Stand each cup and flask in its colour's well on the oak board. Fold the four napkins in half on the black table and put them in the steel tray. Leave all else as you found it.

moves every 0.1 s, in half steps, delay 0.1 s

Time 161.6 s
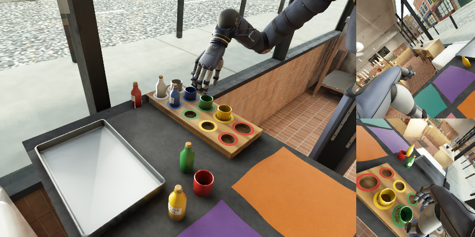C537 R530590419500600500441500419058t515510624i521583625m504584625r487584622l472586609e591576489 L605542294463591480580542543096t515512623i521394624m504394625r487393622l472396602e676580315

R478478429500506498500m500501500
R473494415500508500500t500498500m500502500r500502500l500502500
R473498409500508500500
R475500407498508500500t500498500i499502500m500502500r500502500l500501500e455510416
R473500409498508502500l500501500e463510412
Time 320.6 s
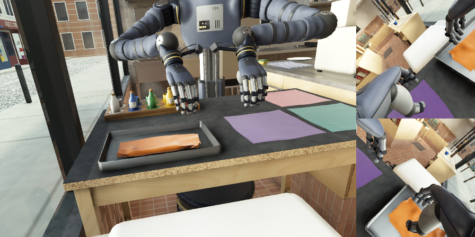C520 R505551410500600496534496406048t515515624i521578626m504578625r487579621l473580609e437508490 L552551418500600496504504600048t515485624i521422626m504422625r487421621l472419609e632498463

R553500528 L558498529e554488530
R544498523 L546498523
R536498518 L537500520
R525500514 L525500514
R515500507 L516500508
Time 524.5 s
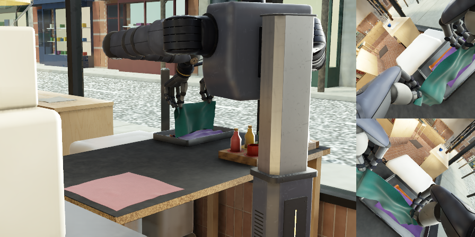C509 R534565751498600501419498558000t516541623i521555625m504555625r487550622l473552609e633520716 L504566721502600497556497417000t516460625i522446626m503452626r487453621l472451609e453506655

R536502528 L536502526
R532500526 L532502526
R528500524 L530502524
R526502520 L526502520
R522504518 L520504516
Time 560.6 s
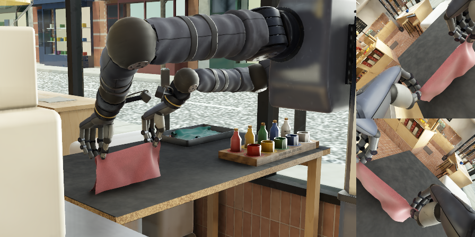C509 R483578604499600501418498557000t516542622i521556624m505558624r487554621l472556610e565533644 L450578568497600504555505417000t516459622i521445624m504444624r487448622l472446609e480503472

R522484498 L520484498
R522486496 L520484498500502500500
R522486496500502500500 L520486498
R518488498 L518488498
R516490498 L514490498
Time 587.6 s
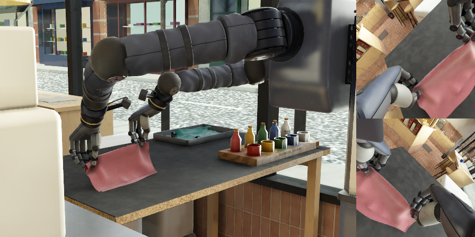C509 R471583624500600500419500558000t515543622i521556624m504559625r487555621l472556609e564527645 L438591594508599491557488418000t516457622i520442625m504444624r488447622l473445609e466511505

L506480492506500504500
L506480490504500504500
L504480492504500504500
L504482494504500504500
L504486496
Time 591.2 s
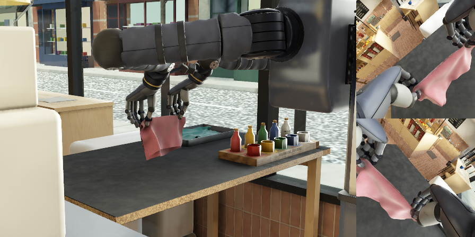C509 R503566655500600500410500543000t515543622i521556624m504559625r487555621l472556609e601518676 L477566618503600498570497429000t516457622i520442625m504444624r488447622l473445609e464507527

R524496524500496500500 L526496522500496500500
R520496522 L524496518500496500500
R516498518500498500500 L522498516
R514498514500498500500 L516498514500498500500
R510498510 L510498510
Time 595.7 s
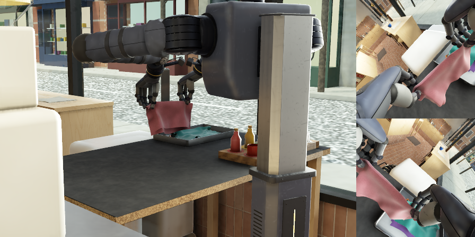C509 R509565736500600500424500565000t515543622i521556624m504559625r487555621l472556609e609517722 L475565707502600497549497413000t516457622i520442625m504444624r488447622l473445609e430509628

hold
hold
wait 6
R506500502 L506500502
R512500506 L512500506
R516500510 L518500510
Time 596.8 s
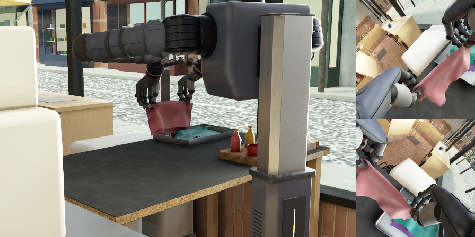C509 R510565737500600500424500564000t515543622i521556624m504559625r487555621l472556609e610517722 L476565707502600497549497413000t516457622i520442625m504444624r488447622l473445609e430509629

R522500514500498500500 L522500512500498500500
R526500516 L526500514
R530500518 L532500514
R534500520500498500500 L536500518500498500500
R538500522 L540498520
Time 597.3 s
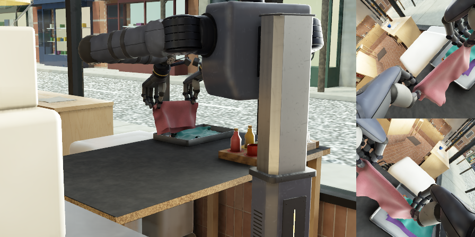C509 R516565741500600501423499564000t515543622i521556624m504559625r487555621l472556609e618516721 L483565711502600497550497414000t516457622i520442625m504444624r488447622l473445609e435510637

R540500524500498500500 L542498522500498500500
R540500524 L542500522e530496538
R542502524500498500500 L542500522500498500500
R542500526 L542500522
R542500526500498500500 L544500522500498500500
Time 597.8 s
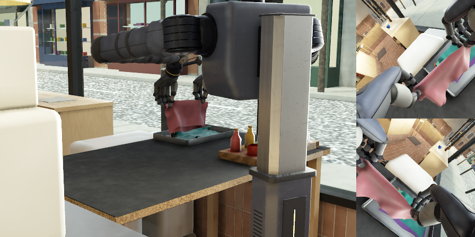C509 R528565748500600500422499562000t515543622i521556624m504559625r487555621l472556609e628515719 L494565718502600497552496415000t516457622i520442625m504444624r488447622l473445609e444511647

R540500526e530486492 L542500522
R538502524500498500500 L540502520502498500500
R534502522 L536502520
R532504520500498500500 L532502518500498500500
R530504520 L530502518
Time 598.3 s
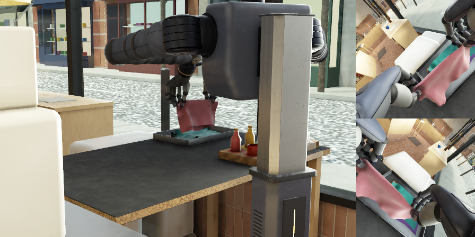C509 R538566755499600501421499561000t515543622i521556624m504559625r487555621l472556609e635513717 L505566724502600498553497415000t516457622i520442625m504444624r488447622l473445609e453512655

R528504520 L530504518
R526504520 L530506518500498500500e530498520
R528506520500498500500 L530506518
R528506520 L528506518
R528506520 L528506518
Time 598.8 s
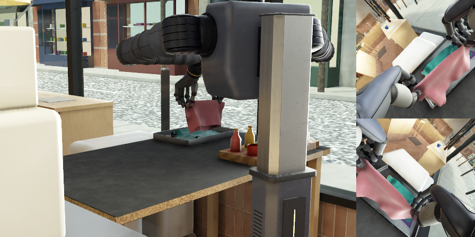C509 R546567760499600501420499560000t515543622i521556624m504559625r487555621l472556609e640512715 L513567729502600497555496416000t516457622i520442625m504444624r488447622l473445609e462513661

R528506520 L528506518502498500500
R524508518500498500500 L526508516
R520508516 L522508514
R512504510 L512504508
L502500502500500500500
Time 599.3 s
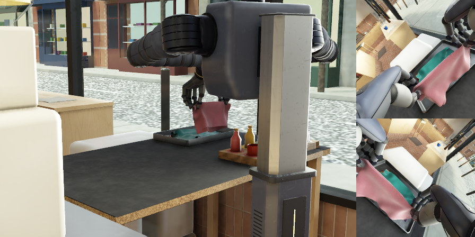C509 R552569765499600500419499559000t515543622i521556624m504559625r487555621l472556609e642513713 L520569733502600498555497417000t516457622i520442625m504444624r488447622l473445609e469514664

hold
hold
hold
hold
hold
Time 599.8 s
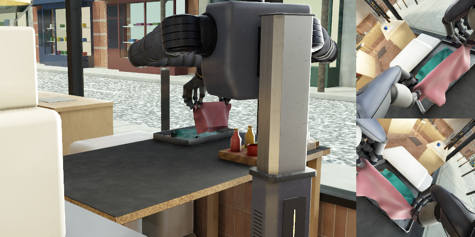C509 R552569765499600500419499559000t515543622i521556624m504559625r487555621l472556609e642513713 L520569734502600498555497417000t516457622i520442625m504444624r488447622l473445609e469514664

R502506502 L504506502
R504514506 L506514506
R502520506 L504518506
R498520504 L500520504
R496520504 L496520504
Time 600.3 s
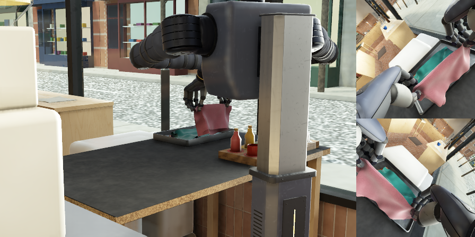C509 R553573767499600500419499559000t515543622i521556624m504559625r487555621l472556609e642514713 L521573735502600497555497417000t516457622i520442625m504444624r488447622l473445609e470516664

R494518504 L494518504
R492518506 L494518506e502504500
R492520508 L492520508e500500500
R490522510 L488520510
R488522512 L488520512
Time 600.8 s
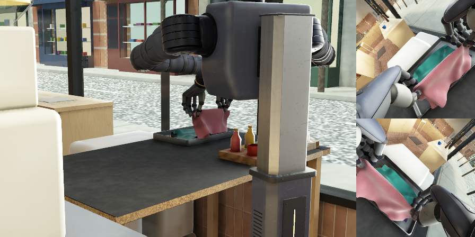C509 R551578769499600500419499559000t515543622i521556624m504559625r487555621l472556609e638517714 L519578737502600498555497417000t516457622i520442625m504444624r488447622l473445609e471518664

R486522512 L486522512
R486520512 L486522512
R486520512 L486522512
R488522512 L488522512
R488522512 L488522512
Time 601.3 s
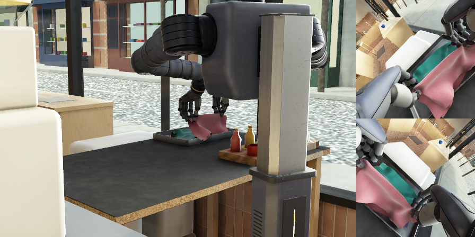C509 R547584772499600500419499559000t515543622i521556624m504559625r487555621l472556609e633520716 L515584740502600497555497417000t516457622i520442625m504444624r488447622l473445609e472521664

R488522512e478504508 L486522512
R486522512 L486522512
R486520512 L486522512
R488520512 L488520512
R488520512 L488520512
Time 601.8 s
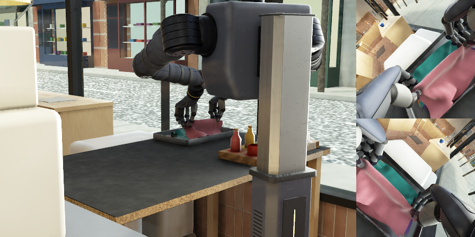C509 R543591776499600500419499559000t515543622i521556624m504559625r487555621l472556609e626522718 L511591744502600497555497417000t516457622i520442625m504444624r488447622l473445609e473524663

R488518512 L488518512e508520496
R486514512 L488516512e506520494
R488512512 L486512512e506514498
R488510510 L488510510
R490506508 L490506508
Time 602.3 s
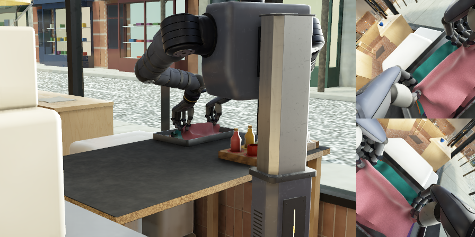C509 R540595779499600500419499559000t515543622i521556624m504559625r487555621l472556609e620525718 L508595747502600497555497417000t516457622i520442625m504444624r488447622l473445609e475528663

R494504506 L494504506
R498502504 L496502504
hold
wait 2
R498500500
R496502502 L496502502
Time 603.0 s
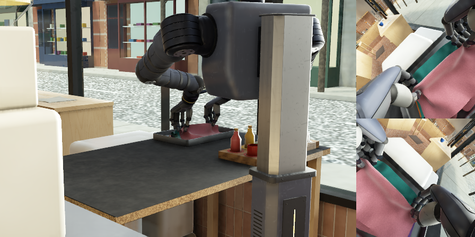C509 R539595780499600501419499559000t515543622i521556624m504559625r487555621l472556609e619525719 L507595748502600498555497417000t516457622i520442625m504444624r488447622l473445609e475528663

R494504506 L492504506
R490506508 L490506510
R488508510500500498500 L488508512
R488508512 L488508512
R486506512 L490506512
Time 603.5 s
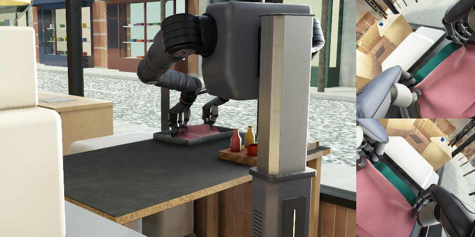C509 R536597783500600500419500559000t515543622i521556624m504559625r487555621l472556609e614527719 L504597751502600497555497417000t516457622i520442625m504444624r488447622l473445609e477528663

R488504512 L488504510
R488504510 L488504510
R490504510 L490502510
R488502510 L490502510
R490502512 L488502510
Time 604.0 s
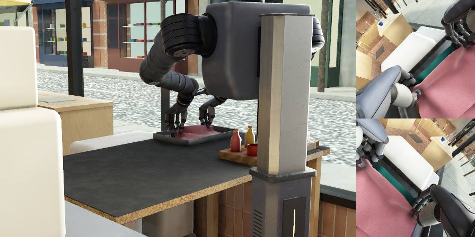C509 R533598786500600500419500559000t515543622i521556624m504559625r487555621l472556609e608528719 L501598754502600497555497417000t516457622i520442625m504444624r488447622l473445609e479529664

R490502510 L490502510
R492502508 L492502508
R494500506 L494502506
R496500504
hold
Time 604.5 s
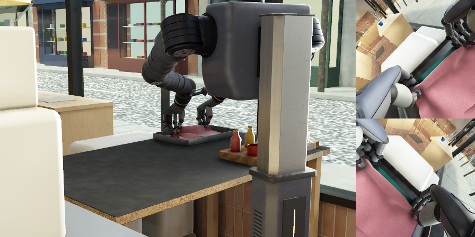C509 R531599788500600500419500559000t515543622i521556624m504559625r487555621l472556609e603528719 L499599756502600497555497417000t516457622i520442625m504444624r488447622l473445609e481529664

hold
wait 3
R500498500 L498498500m500502500
Rt500499500i499500500m500501500r500502500l500503501 L498496502t500499500i500503499m500500501r500497500l500498500
R498496502t500492502i500504501m500503501r500506500l500506501 L498496502t499507502i500498500m500496501r500493500l500493500
R496494502t500488502i500506501m500504501r500508500l500508500 L500496502t499510502i501496500m500494501r500491500l499492500
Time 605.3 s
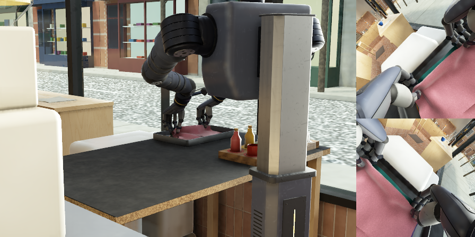C509 R531599788500600501419500559001t515542622i521557624m504559625r487556621l472558609e603528719 L499598756502600498555497417000t516458623i520442625m504443625r488445622l473443609e481528664

Rt500488502i500508501m500506501r500509500l500507500 L498496502t499513501i501492500m500492500r500491500l499490500
R498496500t500494501i500504500m500503500r500504500 L498494502t500507501i500496501m500497500r500496500l500496500
R498494502t500494500i500505500m500505500r500505500l500506500 L498494502t500507500i500494500m500494500r500494500l501494500
R496494502t500497500i500503500m500502500r500503500l500504500 L498496502m500496500
R496494500t500494500i500505500m500505500r500506500l500506500 L498494502t500506500i500494500m500494500r500494500l500494500
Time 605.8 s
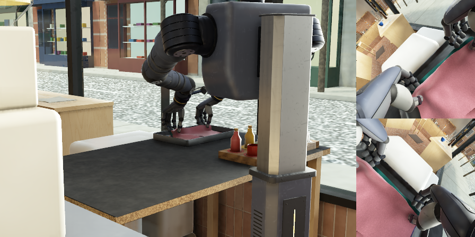C509 R530597788500600501419500559023t515528624i521566625m504566626r487566621l472568609e602528719 L498597757502600498555497417023t515472624i521434625m504434625r488434622l472432609e481528665

R498490500t500496500m500503500r500503500l500503500 L500490502t500503500i500497500m500497500l500497500
R500486502t500494500i500505500m500505500r500505500l500505500 L500486500t500505500i500495500m500495500r500495500l500495500
R500482500t500497500i500503500r500503500l500503500 L500480500
R500474498t500495500i500505500m500505500r500505500l501505500 L500474500t500505500i500495500m500495500r500495500l500495500
R500468500 L500470500t500504500
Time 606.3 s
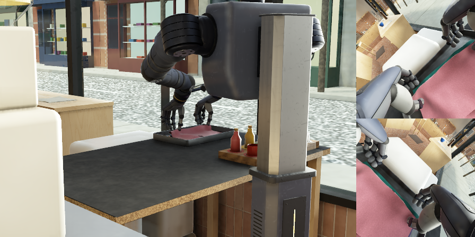C509 R530594789500600501419500559035t515522624i521572625m504572626r487573621l472575610e604526720 L498593757502600498555497417036t515478624i521427625m504427625r488427622l472425609e479526665

R500466500t500495500i500505500m500504500r500504500l500504500 L500466498t500505500i500496500m500496500r500496500l500496500
R500466500i500503500e510478506 L500464498i500497500m500497500r500497500l500497500e488476504
R500468500t500497500i500503500m500503500r500503500l500503500e508478506 L498468500t500503500i500497500m500497500l500497500
R500470500 L498474500
R500480498 L500478500r500499500
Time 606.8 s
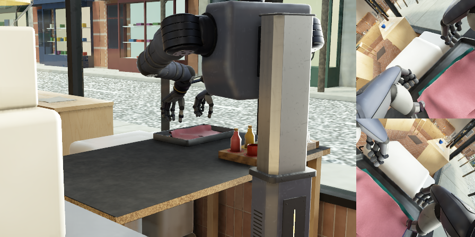C509 R530585789500600501419500559047t515516624i521578625m504578626r487578621l472580610e606521722 L498585757502600498555497417047t515484624i521422625m504422625r488422622l472420609e476521665

R500484500 L502484500
R500492500 L500492500
L500498500
hold
hold
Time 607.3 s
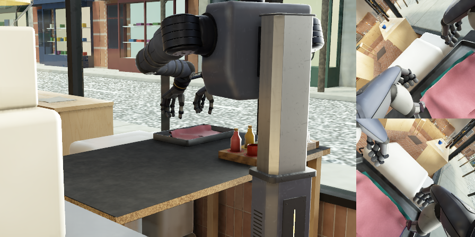C509 R530582789500600501419500559048t515516624i521578625m504578626r487579621l473581610e607520722 L498582757502600498555497417048t515485624i521422625m504421625r488421622l472419609e475520665

R500492500t500498500i500501500m500501500r500501500l500501500 L500492500t500502500i500499500m500499500r500498500l500498500
R500486500t500496500i500503500m500503500r500504500l500504500 L500484498t500504500i500496500m500496500r500496500l500496500
R500478500t500496500i500504500m500504500 L500474498t500505500i500496500r500496500l500496500
R500472498t500497500r500503500 L502468500i500497500m500497500r500497500l500497500
R502464498t500495500i500505500m500505500r500505500l500504500 L500462498t501506500i500494500m500494500r500494500l501497500
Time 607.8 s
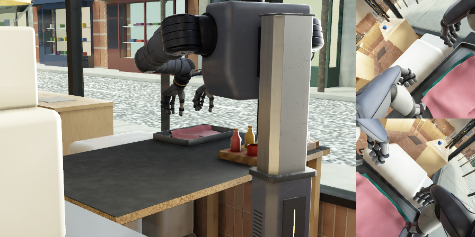C509 R529578789500600500419500559055t515512624i521582625m504582626r487583621l472585610e608518722 L498577757502600498555497417057t514489624i521418625m504418625r488417622l472414609e474518666

R502462496t500497500i500503500m500503500r500503500l500503500 L500460492t501503500i500497500m500497500r500497500l500497500
R502462490t500492500i500507500m500507500r500507500l500506498 L498462482t500508500i500492500m501492500r500492500l501495499
R502464482t500497500i500503500m500503500r500503500l500502499 L498464474t500503500i500497500m501497500r500497500l500497499
R506466474t500491500i500509500m500509500r500509500l500508497 L496468464t500509500i500491500m500491500r500491500l500492497e462484486
R508468466t500496500i500504500m500504500r500503500l500503499 L496472456t500503500i500497500m500497500r500497500l500496499e458482484
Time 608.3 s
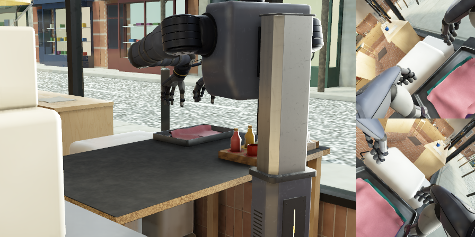C509 R530568785500600501419500559071t515504624i521590625m504590626r487591622l472592608e613514723 L498567752502600498555497417073t515497624i521409625m504409625r488408622l473407608e467514663

R508470462t500490500i500510500m500510500r500510500l500507497e534480498 L496474452t500509500i500491500m500491500r500491500l500493497
R508472462t500496500i500504500m500504500r500504500l500503499e534480496 L498476452t500504500i500497500m500496500r500497500l500497499
R508476464t501492499i500505500m500509499r500509500l500507497 L498478456t500508500i499495501m500492500r500492500l499494497
R506478466i500504500m500505500r500505500 L498480460t500504500i500496500m500496500r500496500l500497498
R506480472t500493499i500506499m500507500r501506500l500505497 L498482466t500506499i500493499m500494500r500493499l500495497
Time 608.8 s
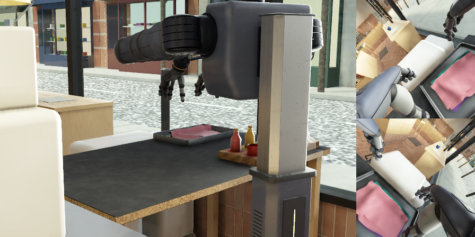C509 R533560775500600501419500559094t515493624i521601626m504602625r487602622l472600604e622510722 L497560739502600498555497417095t515508624i521399626m504399626r487398622l472399604e456511658

R504486478t500497500m500502500r501502500l500503499 L498486472t500503499i500496499r500497499
R502490486t500497499i500503499m501503499r500503500l499503498 L498492480t500503499i500497499m500496500r500496500
R502494490 L498494488r500498500
Rm500502500l500502499 Ll500499500
Rl501500500 Ll500500501
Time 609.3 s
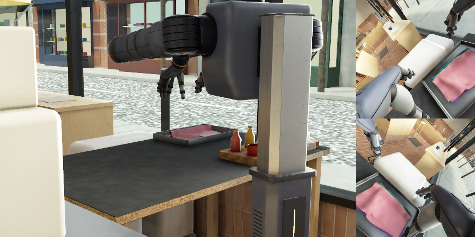C509 R533558771500600501419500559096t515488623i521606624m504606625r487607622l472604602e625509721 L497558734502600498555497417096t515512623i521394624m504394626r487393622l472396602e453510656

Rl501500500 Ll500499500
hold
Rl499501500 L500500498l500499500
hold
hold
B493500504
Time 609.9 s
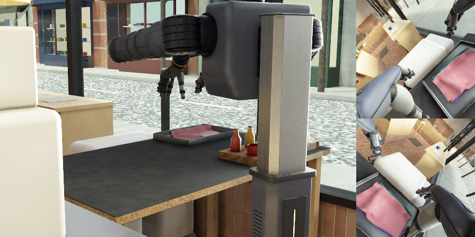C509 R534558771500600500419500559096t515488623i521606624m504607625r487607622l472604602e625509721 L497558734502600498555497417096t515512623i521394624m504394626r487393621l472397603e453510656

B482500512
R502494494 B469499520
R502490488 B458499527
B449499532
R502494490 L502494490 B443498536
